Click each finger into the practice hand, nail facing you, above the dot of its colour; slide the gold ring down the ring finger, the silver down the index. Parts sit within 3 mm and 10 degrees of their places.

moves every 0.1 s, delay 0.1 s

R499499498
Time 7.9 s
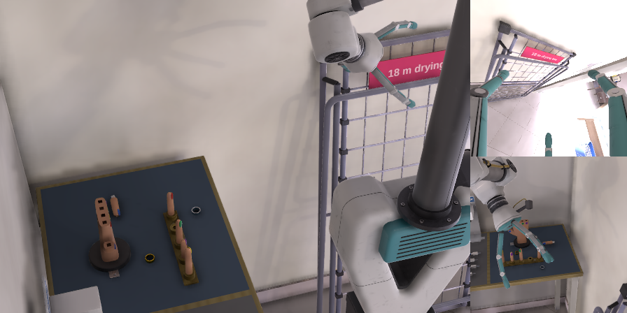C543 R581735576554562557584464460175t500404700i583548700m417548700e619645532

B500500502
B502498508
B504496517
R499499500 B506494526
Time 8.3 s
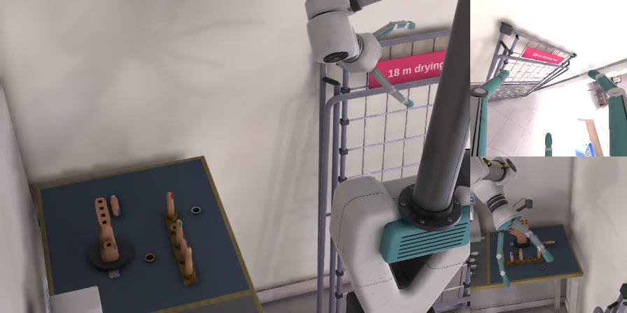C543 R578735576552562559585464462175t500404700i583548700m417548700e618646534

B507493534
B509491542
B510490550
B512489557
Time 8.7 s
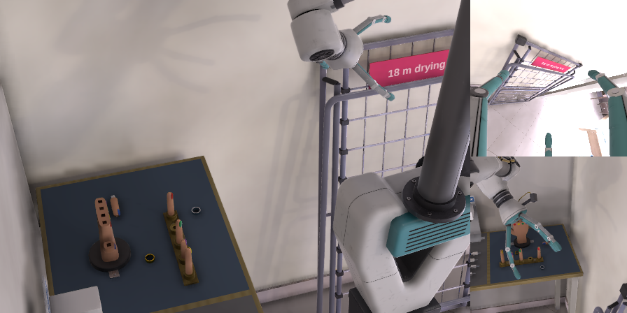C543 R567735581547562563588464471175t500404700i583548700m417548700e612646541

B514488564
B515486569
B516485574
B517484579
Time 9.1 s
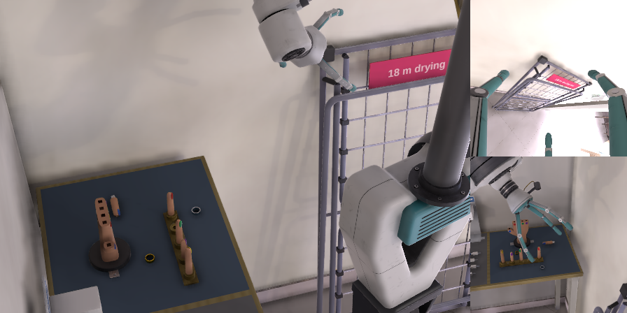C543 R540735587532562572593463490175t500404700i583548700m417548700e590646557

B518484583
B519483585
B519483586
B519483587
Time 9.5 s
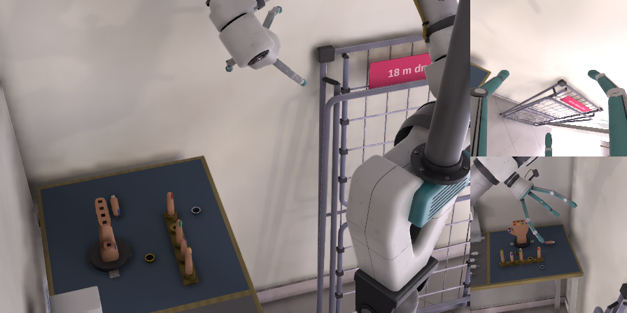C543 R513735586516562577593463510175t500404700i583548700m417548700e571646567

B519483587
B519483586
B518484584
B518484581
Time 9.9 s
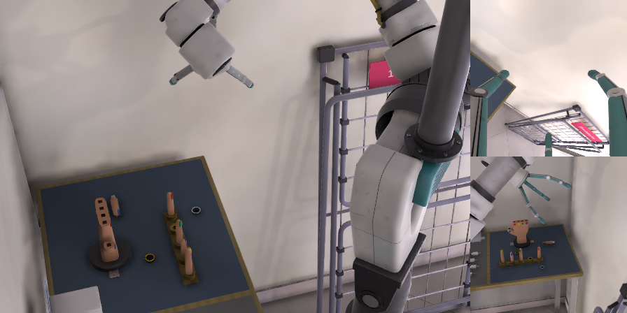C543 R482735579497562578587463532175t500404700i583548700m417548700e543646574

B517485578
B516486573
B514487568
B513487562
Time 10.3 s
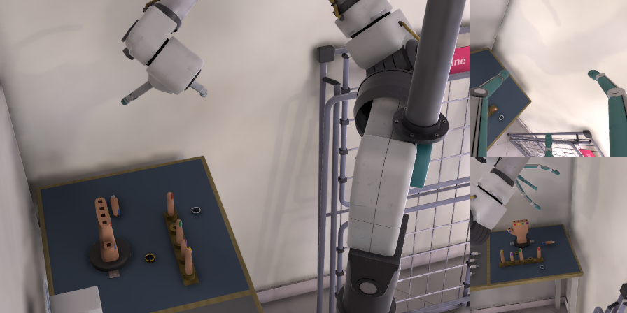C543 R454735564478562575577463552175t500404700i583548700m417548700e511646574

B512488555
B511490548
B509492540
B506494532
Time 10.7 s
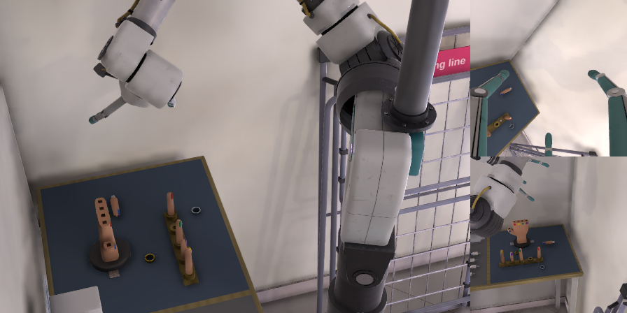C543 R441735554468562572569463562175t500404700i583548700m417548700e498645571

B504495524
B503497515
hold
hold
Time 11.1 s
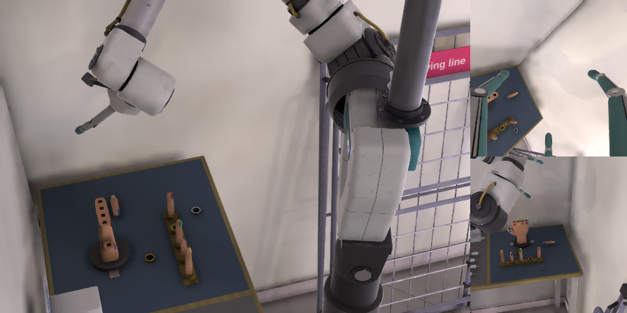C543 R435735548464562570566463566175t500404700i583548700m417548700e490645569

hold
hold
hold
hold
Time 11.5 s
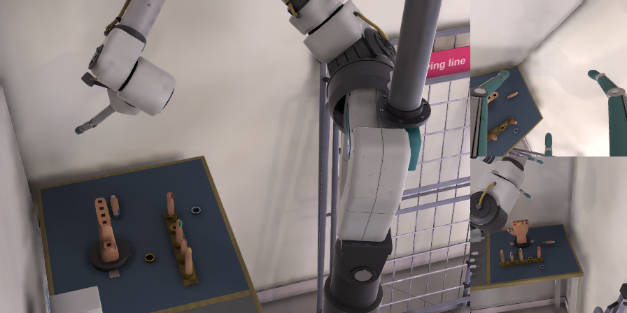C543 R435735548464562570566464566175t500404700i583548700m417548700e489645569

R505507498494505503500t500505500i495497500m505497500
R509516498488510506500t500511500i491495500m509495500
R516531497483514509500t500512500i490494500m510494500
R520542497481516509500t500511500i491495500m509495500
R525552495481517509500t500511500i490495500m510495500
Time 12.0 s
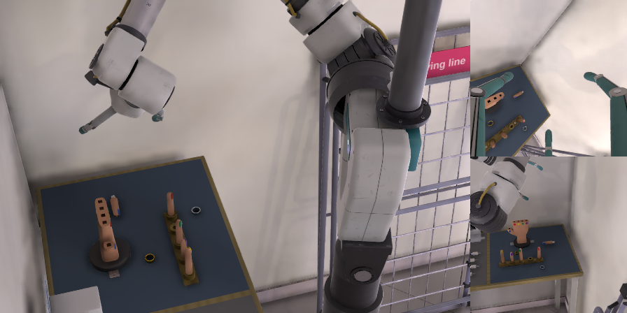C543 R437739547466567566573474563158t500415700i574543700m426543700e489648572

R527556494481517508500t500511500i491495500m509495500e491529520
R528559494482518508500t500511500i491494500m509494500
R528559494482518507500t500511500i491494500m509494500
R528560494482519506500t500511500i490494500m510494500
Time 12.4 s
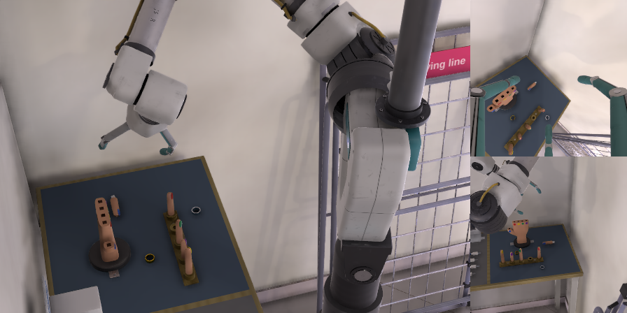C543 R446758545471577557586494551130t500429700i562536700m438536700e486657578

R527560494482519506500t500511500i490495500m510495500
R527560495483520505500t500511500i490495500m510495500e494539520
R527560495483520505500t500511500i490494500m510494500e496539519
R527560495483521504500t500511500i490494500m510494500e498541520
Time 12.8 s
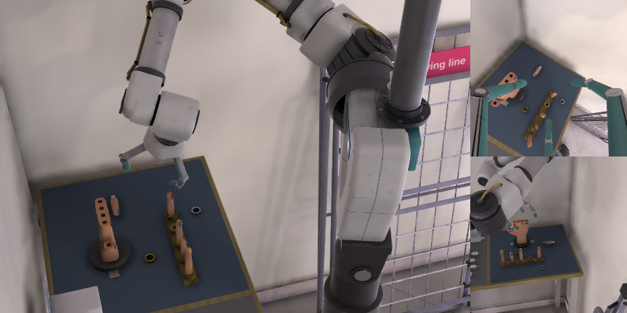C543 R455779543476586546595509531101t500444700i550529700m450529700e482670584

R526560495484521503500t500512500i490494500m510494500e500546524
R525559495484521502500t500512500i490494500m510494500e505557529
R522556496485521502500t500512500i489494500m511494500e510557532
R517548497486521501500t500512500i489494500m511494500e514549530
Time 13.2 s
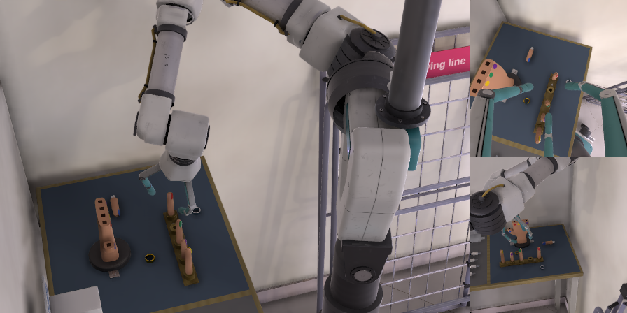C543 R464800541483592534598516505071t500460700i537521700m463521700e481684590

R512537498488519501500t500513500i489494500m511494500e514533524
R507523499491513500500t500511500i489494500m511494500
Rt500506500i495497500m505497500
Rt500503500i496497500m504497500
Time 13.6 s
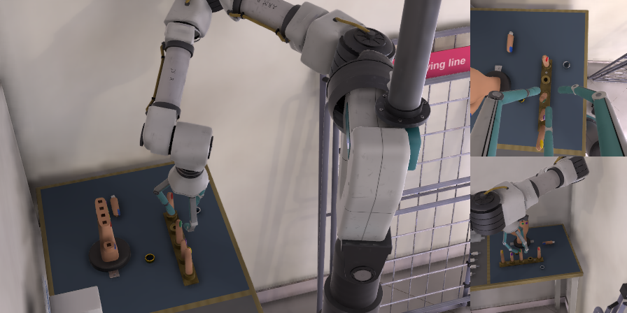C543 R468814540488596524597516481039t500476700i523514700m477513700e485698598

Rt500505498i494496498m506497498
Rt500501500i498499500m502499500
Rt500499500
hold
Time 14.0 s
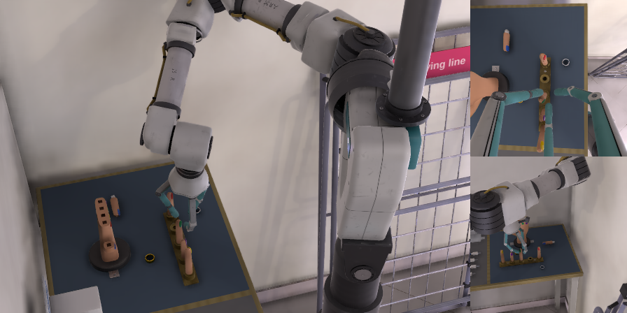C543 R469815540489597522597516479028t500480699i518510699m482511700e486699599

R501498498
R502498497
hold
hold
hold
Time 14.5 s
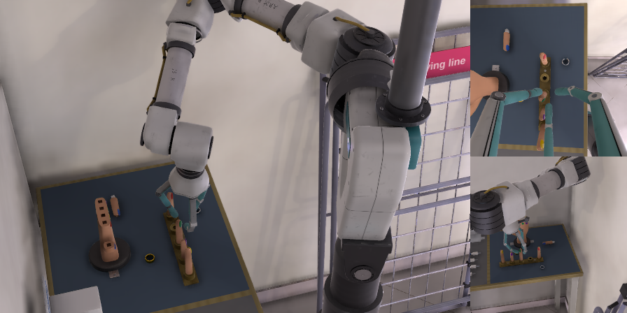C543 R469815540489597522597516479030t500479699i518511700m482511700e485699599

hold
R497508500495510500500
R493519500489520499500
R491537501484528498500
R491550502483530497500e521536520
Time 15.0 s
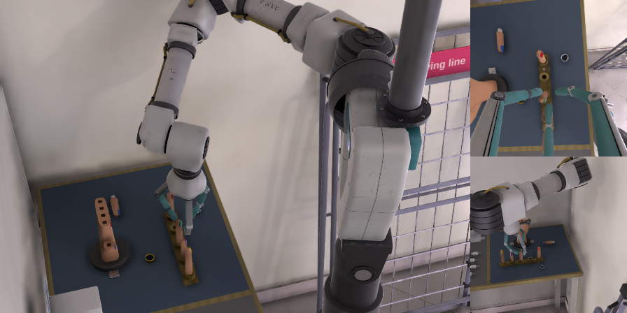C543 R468819539492598517593513466030t500479699i518511700m482511700e487701601

R494557502486526496500e515537513
R496555502489521496500e511536507
R499545500493513498500e506529502
R501539503497507499500e502522499
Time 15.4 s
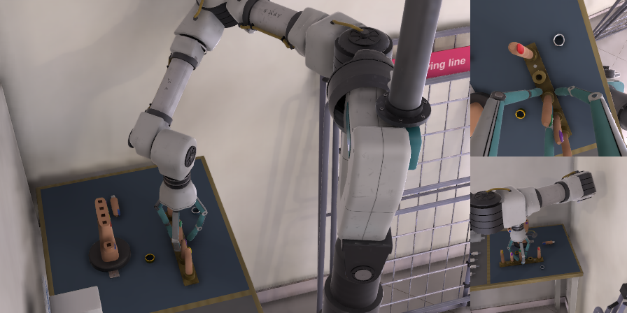C543 R465836538499600501579501438028t500480698i518511700m484513697e493714606

R503531502t500497501i498499499m496498502e498515496
Rt500501501i493496497m501495501e497515495
R497501500500500499500t500505501i487492496m506492501
Rt500507501i485491495m509491500
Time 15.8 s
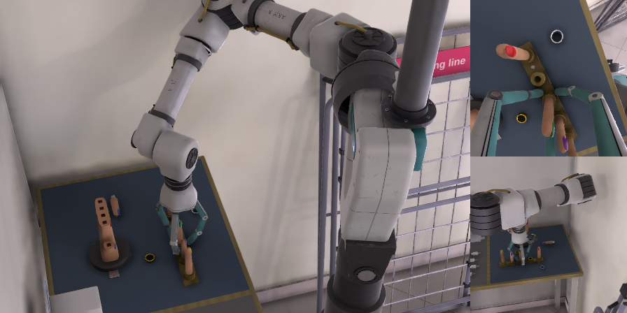C543 R465837538497600500577502436027t500481696i517510699m484513695e493714606

Ri487492496m508492500
R498502500t500504500i489494497
Rt500504499i488493496m508491498
R499501500
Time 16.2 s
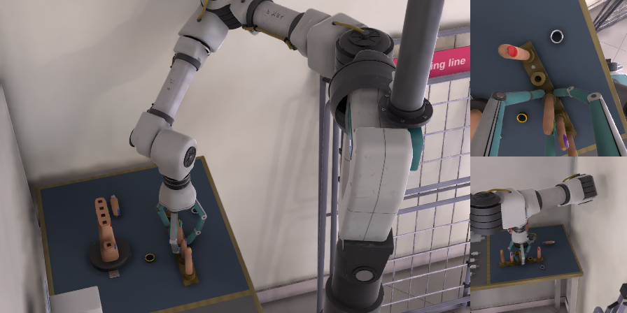C543 R465836538498600499577501436023t500484697i515509699m485513697e494714607

hold
R500499500
hold
R501498499
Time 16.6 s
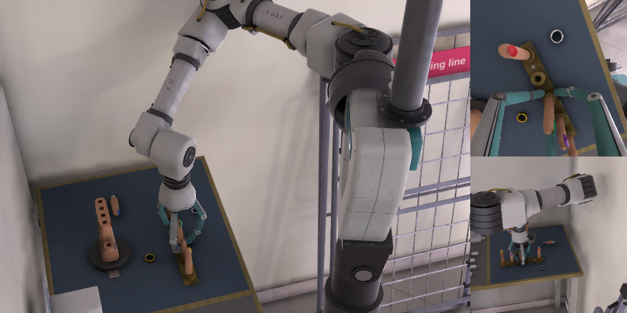C543 R465836538499600499577500436022t500484697i515509699m485513697e494714607

R501497499
R501496499
R500491499
R500483498m509492497
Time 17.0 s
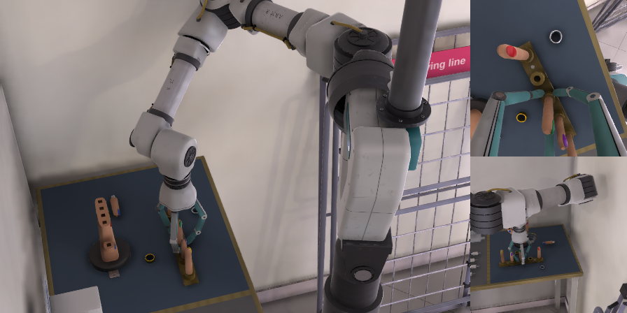C543 R465836538499600499577501436022t500484697i514508699m484512698e494714607

R500469497501500500500i490494497m510493497
R500456496i493497498m510493497e506477507
R500445497t500502500i494497498m505495499e509471509
R501443498501500499500t500491504i510507503m492503504
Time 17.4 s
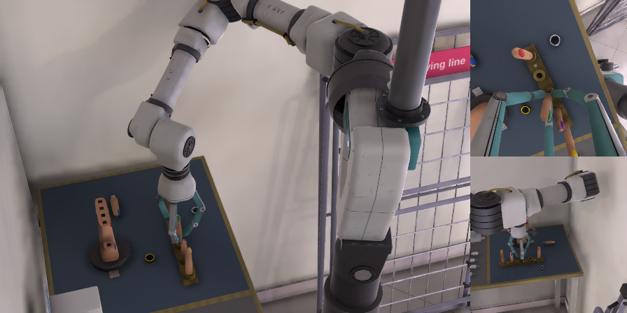C543 R465827538498600500577501436012t500486696i510505697m489508697e495710608

R501450499t500490504i512508503m491504504
R502461499
R501476499t500499500i502501500m498501500
R501488499t500502499i498499500m501500499
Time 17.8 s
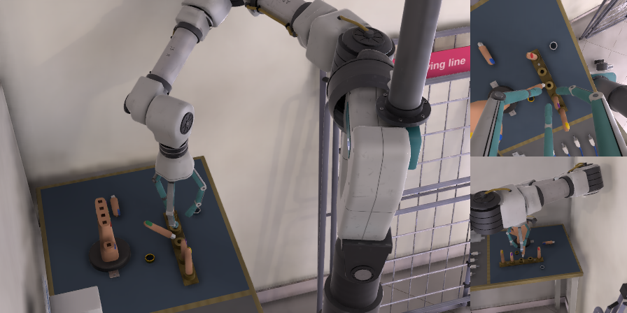C543 R465811538499600500576501436034t500477700i521512700m480511701e498702611

Rm502499499
hold
hold
hold
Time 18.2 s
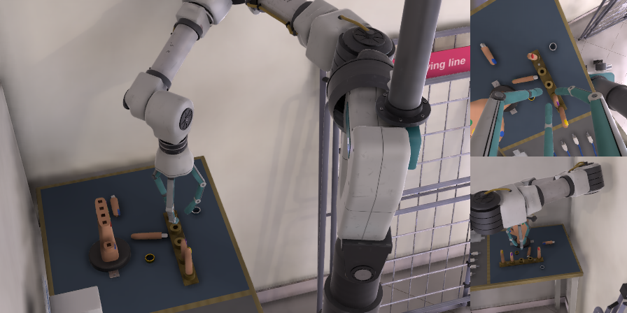C543 R465809538500600500576501436030t500479699i519511700m482510700e499701611

hold
hold
hold
hold
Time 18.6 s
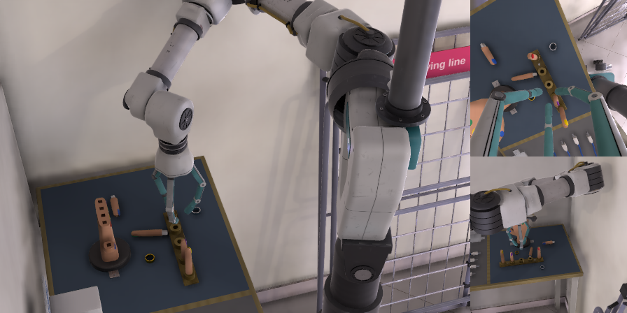C543 R465809538500600500576501436030t500479699i519511700m482510700e499701611

hold
hold
B499504500
B495515500
B490528500
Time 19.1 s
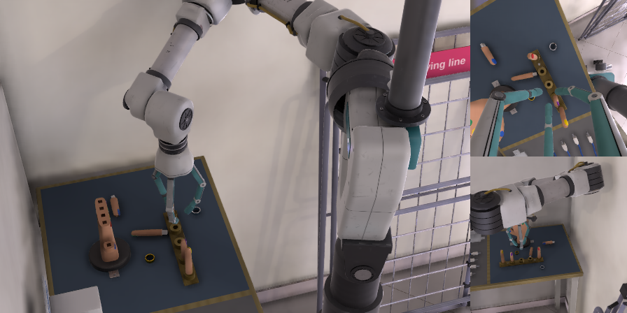C543 R465810538500600500576500436030t500479699i519511700m482510700e499701609

B488535500
B490530500
B495516500
hold
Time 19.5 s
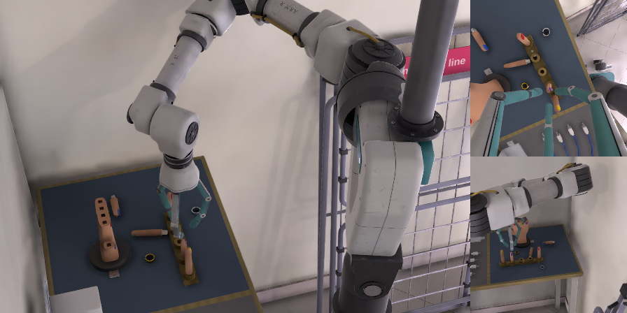C543 R469809524499600501577501436030t500479699i519511700m482510700e500701598

hold
hold
hold
hold
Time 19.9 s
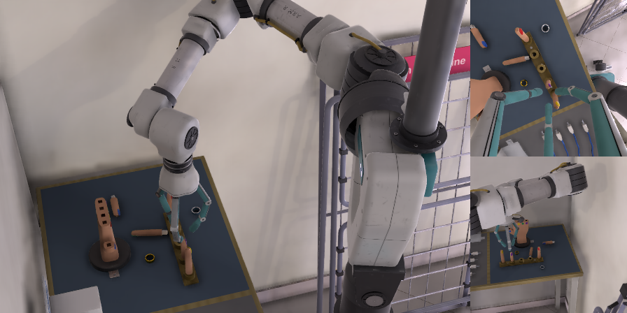C543 R469810525500600501576501436029t500479699i519511700m482510700e503701599

hold
hold
hold
hold
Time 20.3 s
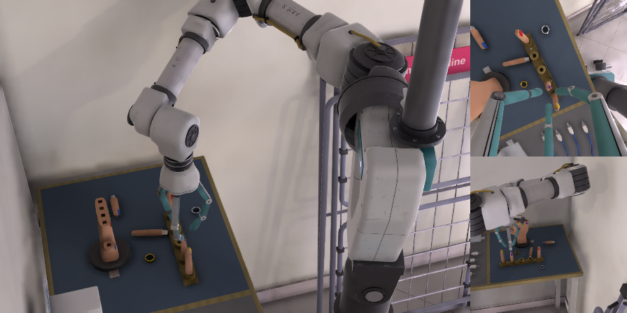C543 R469810525500600500576501436029t500479699i519511700m482510700e502701598

hold
hold
R501508502500501500500
R501519504
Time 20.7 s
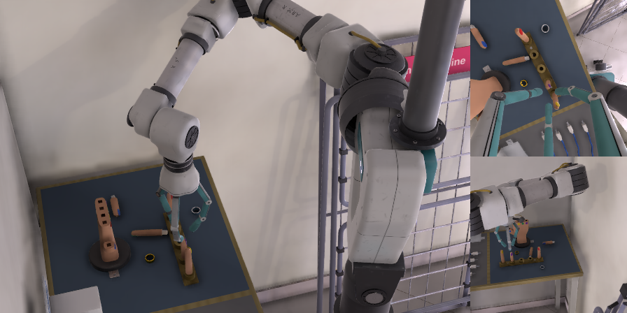C543 R469809524500600500577501436029t500479699i519511700m482510700e502701598

R501533505500502500500
R501540505
R501538503
R501530501
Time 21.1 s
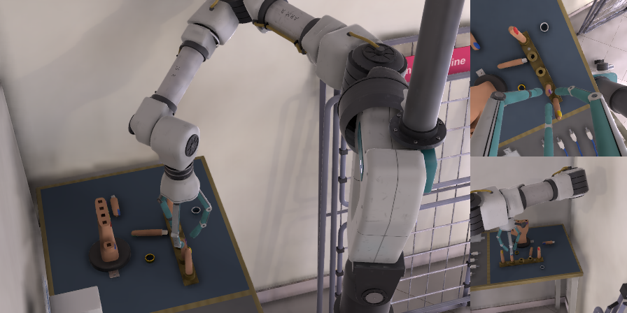C543 R469818526500600500575500434029t500479699i519511700m482510700e502705598

R501518499
hold
hold
hold
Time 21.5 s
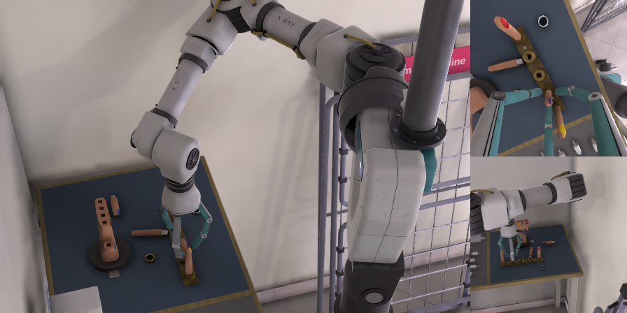C543 R469826527500600500575500434029t500479699i519511700m482510700e500710597

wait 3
R500499498
Re500498500
hold
hold
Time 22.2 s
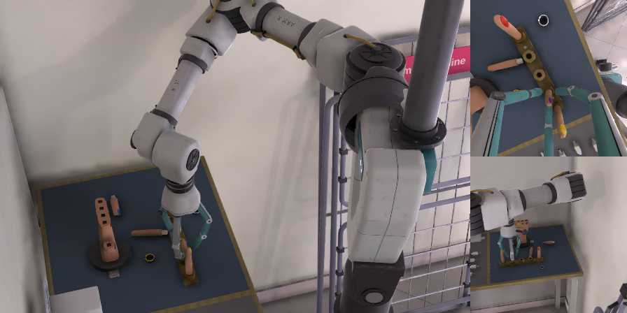C543 R469827526500600500575500434029t500479699i519511700m482510700e500710596

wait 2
Rt500505500i495497500m505497500
R501499499
Rt500505500i495497500m505497500
Rt500505500i495497500m505497500
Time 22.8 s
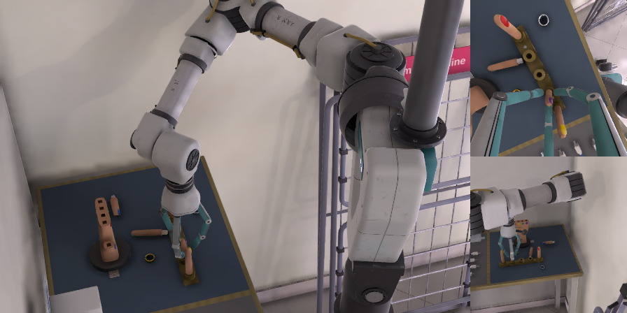C543 R469827526500600500575501434021t500483699i515509700m486508700e500709596

Rt500505500i495497500m505497500
Rt500505500i495497500m505497500
Rt500501500i498499499m502499499
Rt500504498i493496497m507496497
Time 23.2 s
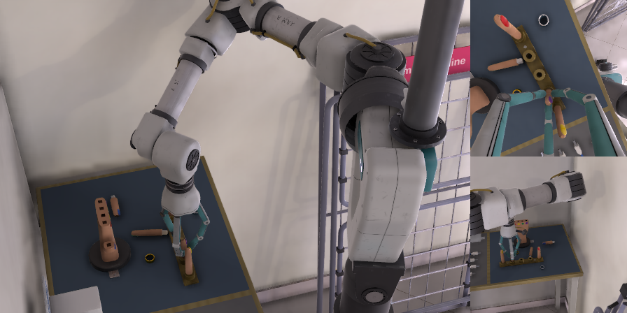C543 R469827526500600500575501434011t500488700i511506700m490506700e500709596

Rt500508497i488493495m512493495
R501497499t500511496i485492494m515492494
R501488499
R499477499
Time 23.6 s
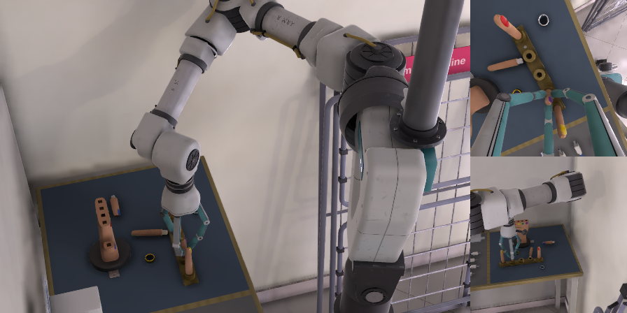C543 R469827526500600500575500434009t500489699i510505700m491505700e500709596

R491463501500502500500i485492494m514492494
R480453504500503500500
R466450509500505500500
R455452512500506499500
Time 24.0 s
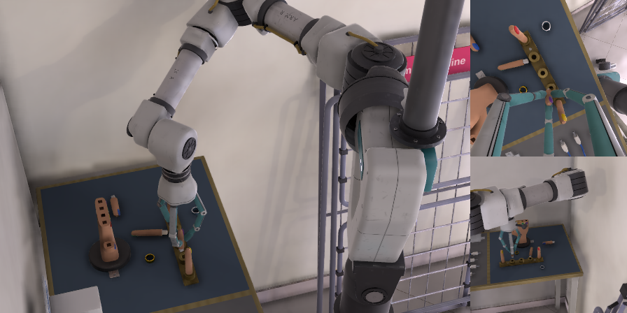C543 R465815527499600500574501433009t500489699i510505700m491505699e502703598

R447455514500507499500e497481497
R443457514500507500500e491482491
R442459514500507500500e489484490
R442461514500507500500e487489488
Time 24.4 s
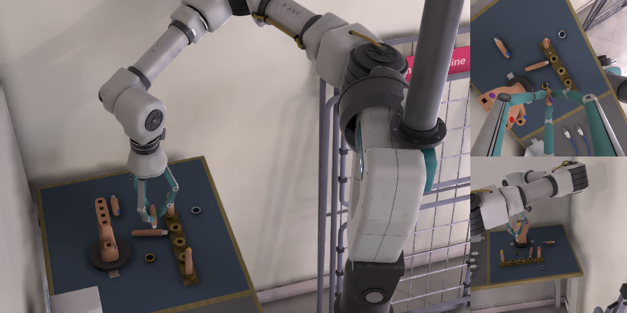C543 R450802532500600500569500428009t500489699i510505700m491505699e501698597

R443465514500507501500e485492486
R447472514500507501500e484493484
R457483511500506501500e486497486
R469493507500505501500e488500488
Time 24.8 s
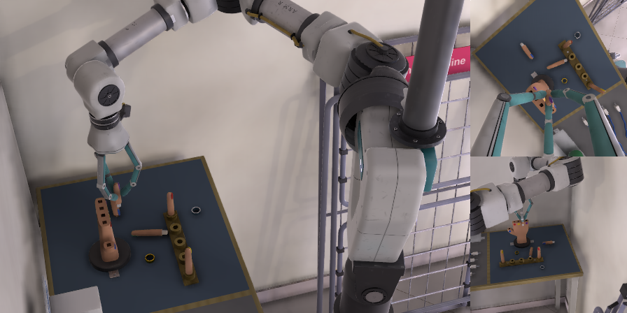C543 R431791537501600500563499422009t500489699i510505700m491505699e496695592

R484500503e492505493
R493502501501502501500
hold
hold
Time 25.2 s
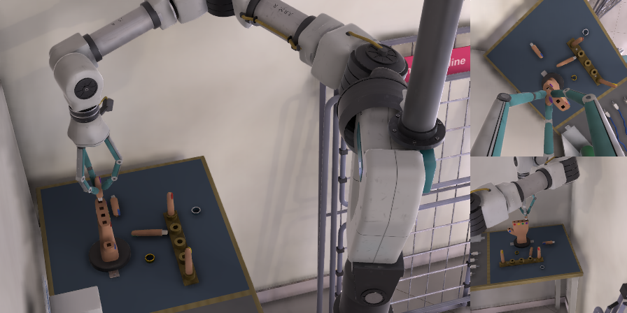C543 R422789539500600500560500420009t500489699i510505700m491505699e493695589

hold
R501499498501502499500
R501499498501504498500
R500500497501504498500
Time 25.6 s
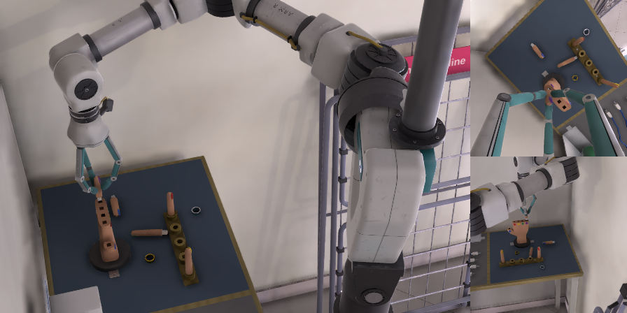C543 R422789539500600500559500419009t500489699i510505700m491505699e493695589

R501501498
R501502498
R501503499
R501506499
